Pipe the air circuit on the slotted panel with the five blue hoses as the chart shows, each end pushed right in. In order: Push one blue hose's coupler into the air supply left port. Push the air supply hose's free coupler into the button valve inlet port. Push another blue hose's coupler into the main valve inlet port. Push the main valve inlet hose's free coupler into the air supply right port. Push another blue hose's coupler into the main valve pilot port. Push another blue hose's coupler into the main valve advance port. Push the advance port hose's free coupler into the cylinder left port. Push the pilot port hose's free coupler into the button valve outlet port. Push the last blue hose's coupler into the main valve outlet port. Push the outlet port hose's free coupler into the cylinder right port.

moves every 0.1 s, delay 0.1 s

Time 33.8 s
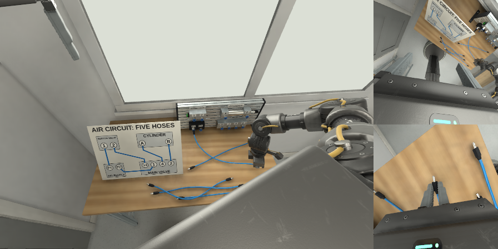C552 R593691337528596494478500402012e618585328 L436534310500600500589500546110e428462238 E473551

R474492516500482502500e486500512
R474492517500482502500
R474492516500482501500
R473491516500481501500
R473490516501481501500
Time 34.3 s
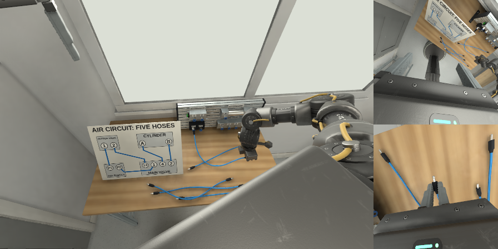C552 R580686346526597503511500401012e611585334 L436535310500600500589500546110e428462237 E473551

R473490516501482501500e486497512
R472490516500481501500e484495514
R473490516500481501500e485494513
R473490515501482501500e484491514
R472489515501482501500e483491514
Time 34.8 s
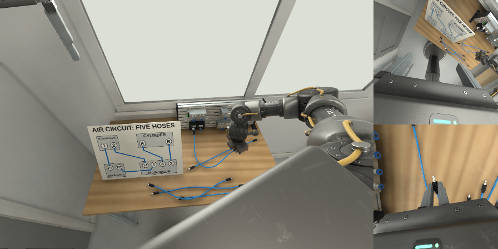C552 R565681355521597512546501411012e603584340 L436535310500600500589500546110e428462238 E473551

R471488515500481501500e483494512
R472488515500482500500e483492512
R472488515501482500500e481489513
R471487515501481500500e482490512
R471487514501481500500e483492510
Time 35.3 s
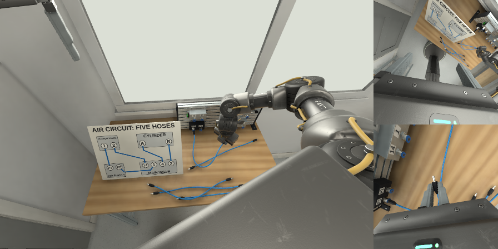C552 R549675363514597519574502433012e593579348 L436535310500600500589500546110e428462238 E473551

R471487513501482500500e483495508
R471486513501482500500e483496507
R471486513501482499500e482494508
R470485514502482499500
R469485513502482499500
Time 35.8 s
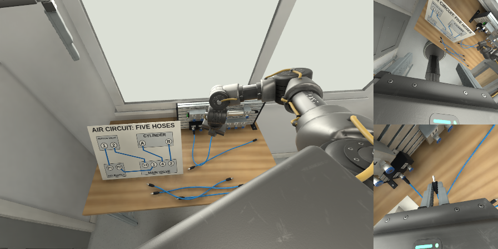C552 R533667371507597525593503463012e583576353 L436534310500600500589500546110e428462238 E473551

R469485513501481499500
R470485513501481499500
R473486511501483499500
R476489510501485499500
R483500509501489500500
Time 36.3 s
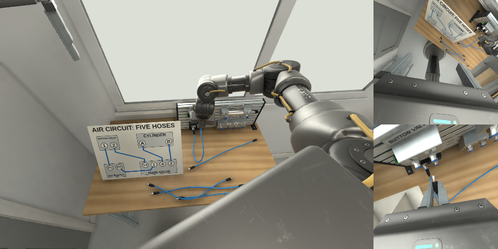C552 R517659378500596528600501497012e573571356 L436534310500600500589500546110e428462238 E473551

R488511509501494500500
R495515506501497500500
R498512504
R500507502
hold
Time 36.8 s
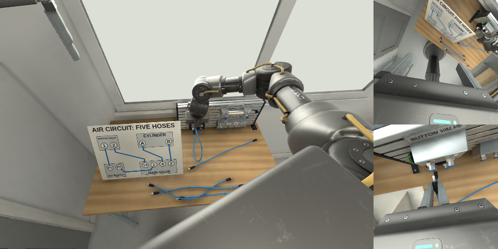C552 R511663381497596529600500509012e569574356 L436534310500600500589500546110e428462237 E473551

hold
hold
R500499501
R500499504499500500500
R499499505
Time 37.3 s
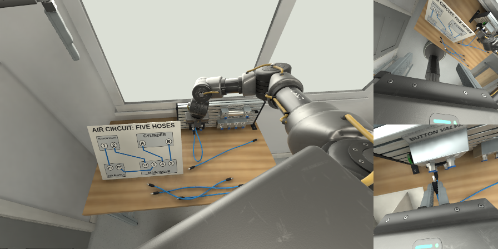C552 R511664382497595530600500509012e569574356 L436534310500600500589500546110e428462238 E473551

R499499505500500500508
R500500505
R500500505
R499500507
R499499510
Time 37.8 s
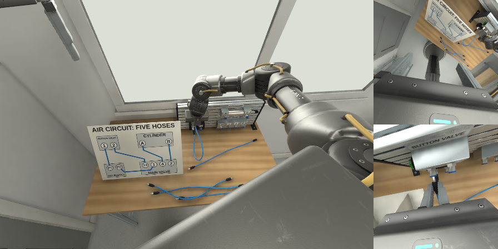C552 R511664385497596528600500509012e568574356 L436534310500600500589500546110e428462238 E473551

R499499511
R499499511
R499499510
hold
hold
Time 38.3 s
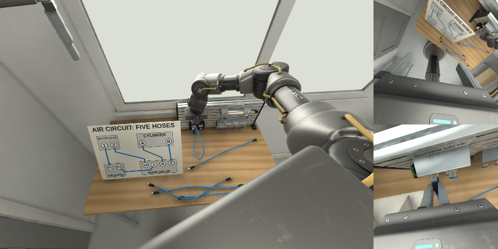C552 R510664388497596527600500509013e567574357 L436534311500600500589500546110e428462238 E473551

R500499506502501500500
R500499503
R500499500
R500499498
R500498497
hold
